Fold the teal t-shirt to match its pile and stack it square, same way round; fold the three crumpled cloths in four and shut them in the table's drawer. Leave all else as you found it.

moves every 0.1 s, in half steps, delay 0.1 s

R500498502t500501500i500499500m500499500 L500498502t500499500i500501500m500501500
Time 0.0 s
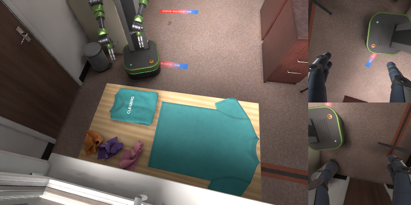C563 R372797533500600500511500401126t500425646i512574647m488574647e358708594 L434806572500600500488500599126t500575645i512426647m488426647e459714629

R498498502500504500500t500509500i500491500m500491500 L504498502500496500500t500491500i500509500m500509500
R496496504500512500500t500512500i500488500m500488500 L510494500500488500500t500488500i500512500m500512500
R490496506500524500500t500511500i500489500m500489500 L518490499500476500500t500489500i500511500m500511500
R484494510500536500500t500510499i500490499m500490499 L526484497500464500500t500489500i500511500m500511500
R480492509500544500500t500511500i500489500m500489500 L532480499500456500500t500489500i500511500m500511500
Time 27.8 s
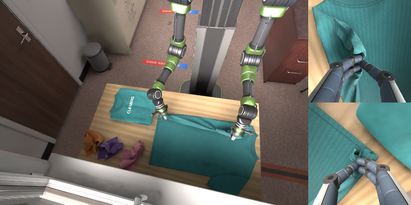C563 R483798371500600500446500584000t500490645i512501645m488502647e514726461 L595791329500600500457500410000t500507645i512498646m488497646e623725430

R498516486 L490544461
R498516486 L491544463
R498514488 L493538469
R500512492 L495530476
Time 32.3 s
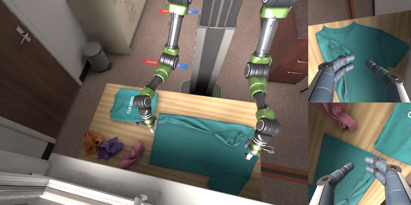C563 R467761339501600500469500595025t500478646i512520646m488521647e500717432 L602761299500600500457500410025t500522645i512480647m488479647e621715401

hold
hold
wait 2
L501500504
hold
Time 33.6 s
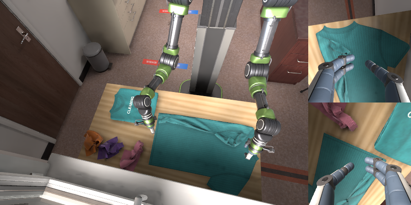C563 R467761339500600500469500595025t500478646i512520646m488521647e500717432 L602761299500600500457500410025t500522645i512480647m488479647e621715401

B523498499
B535497499
R498504492 B543496499
B547495499
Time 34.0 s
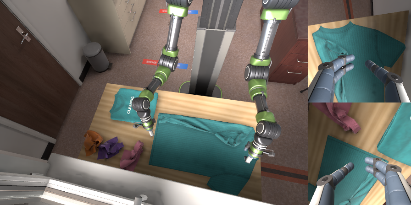C563 R465761332500600500469501595025t500478646i512520646m488521647e497717424 L599760293500600499457499410025t500522645i512480647m488479647e618715393

B546495498
B542496498
B533498499
B521499500
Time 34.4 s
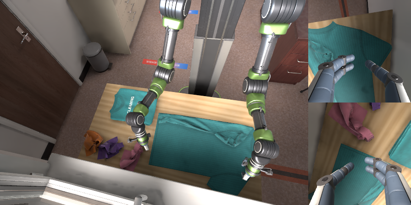C563 R457762313501600500470500595025t500478646i512520646m488521647e491717407 L592762273501600500456500410025t500522645i512480647m488479647e612715375

B509499500
hold
hold
hold
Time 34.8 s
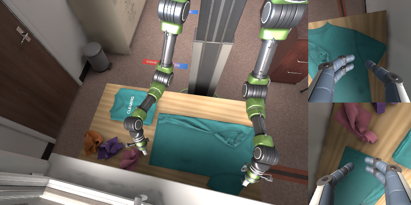C563 R456761308500600500470500595025t500478646i512520646m488521647e490717402 L591761268500600500456500410025t500522645i512480647m488479647e610715371

hold
hold
hold
hold
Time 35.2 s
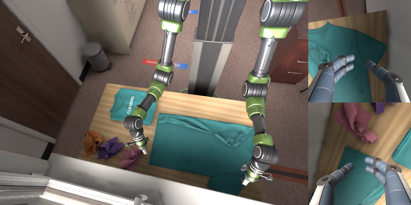C563 R456761309500600500470500595025t500478646i512520646m488521647e490717402 L591761268500600500456500410025t500522645i512480647m488479647e610715370

hold
hold
hold
hold
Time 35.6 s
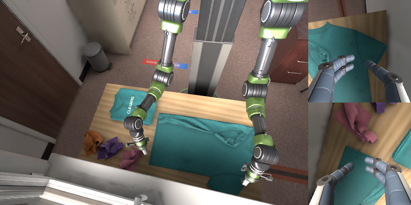C563 R456761309500600500470500595025t500478646i512520646m488521647e490717402 L591761268500600499456500410025t500522645i512480647m488479647e610715370

hold
R501502502 L501502502
R501512502e499512496 L501512504e499512496
R501526504e499528496 L501526504e499528496
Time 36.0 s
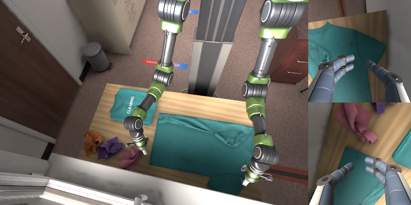C563 R456761308500600500470500595025t500478646i512520646m488521647e490717402 L591761268500600500456500410025t500522645i512480647m488479647e610715370

R501544504e499544496 L501544504e499544496
R501558502e499552498 L501558502e499550496
R501566502e499554498 L500566500e499552496
R501562502e499554498 L501562502e499552496
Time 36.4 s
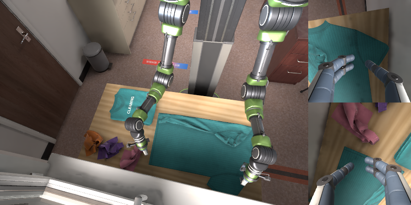C563 R456768309500600500470500595025t500478646i512520646m488521647e490723402 L591768269500600500456500410025t500522645i512480647m488479647e610721370

R501556502e499552498 L501556502e499552496
R501550502e499552496 L501550502e499552496
R503548501e499552496 L501550502e499552496
R503550501e499552496 L501552502e499552496
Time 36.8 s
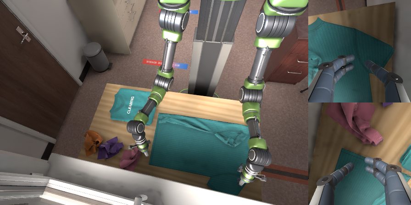C563 R456778309500600500470500595025t500478646i512520646m488521647e490732402 L591778268500600500456500410025t500522645i512480647m488479647e610730370

R503552501e499552496 L501552502e499552496
R501552502e499552496 L501552502e499552496
R501550502e499552496 L501550502e499552496
R501546502e499552496 L501546502e499552496
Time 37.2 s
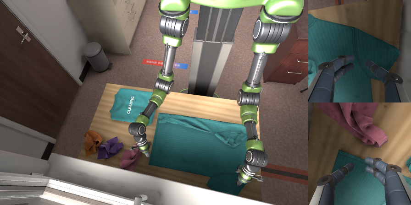C563 R456787309500600500470500595025t500478646i512520646m488521647e490741402 L591787268500600500456500410025t500522645i512480647m488479647e610739370

R501534502e498548494 L501534502e499548496
R501520502
R501506502 L503506501
hold
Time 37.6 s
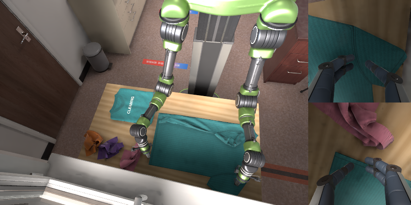C563 R456793309500600500470500595025t500478646i512520646m488521647e490749402 L591794268500600500456500410025t500522645i512480647m488479647e610747370

hold
hold
Rt500502500i500498501m500497500
R502500499500502500500t500505498i500498499m500497499 L497500499
R503502495500506500500t500502500i500498500m500498500 L494502495
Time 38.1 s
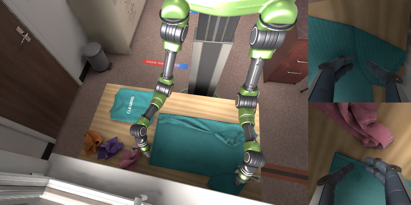C563 R456794309500600500470500595024t500479646i512520646m488520647e490749402 L591794268500600500456500410025t500522645i512480647m488479647e610747370

R504502492500508500500t500505498i500497499m500497499 L491502492
R504502492500508500500t500499501i500500501m500499501 L491502490
R504502492500508500500 L491502490
R505502494498508501500 L491502490
